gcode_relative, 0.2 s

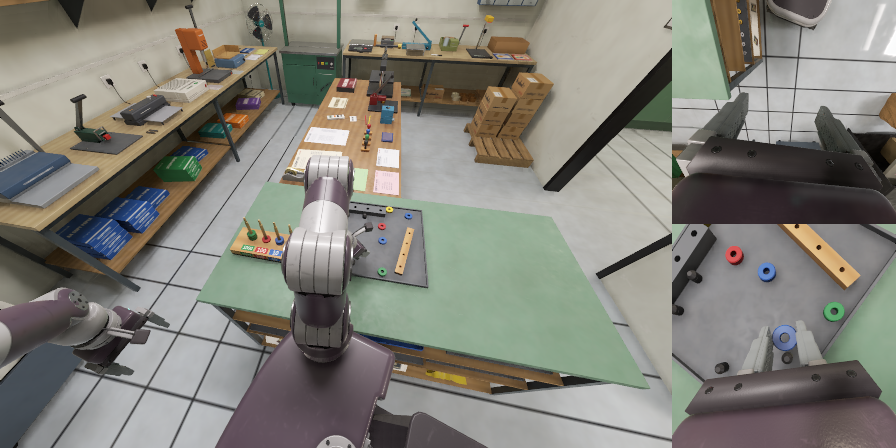R 84 -543 83, -30 -49 -82, -86 52 0, 34. L 434 13 212, 0 0 -100, -11 99 0, 94. Base. Head -65 50. Camera -26 -72 803, 27 -58 -77, -90 -43 0

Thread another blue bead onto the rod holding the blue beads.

T1 G91 G1 X34.5 Y7.9 Z28.5 A0.9 B-0.6 C4.5 S0.3
T2 G91 G1 X-0.2 Y0.4 Z0.1
